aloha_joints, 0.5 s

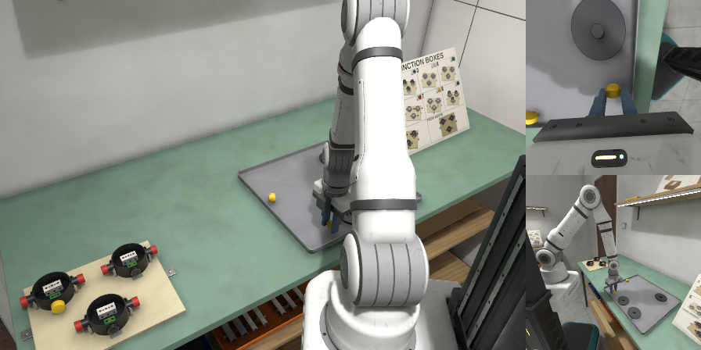R joints 83 37 131 0 11 -124, 111 -384 33, 0 -1 -100, -66 75 -1, 25. Torso joints 545. Base. Camera 189 457 824, 9 -79 -60, -99 -12 0
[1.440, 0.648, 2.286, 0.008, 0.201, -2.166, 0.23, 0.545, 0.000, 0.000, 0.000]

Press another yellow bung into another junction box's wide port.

[1.258, 0.456, 2.371, 0.002, 0.310, -2.193, 0.00, 0.545, 0.000, 0.000, 0.000]
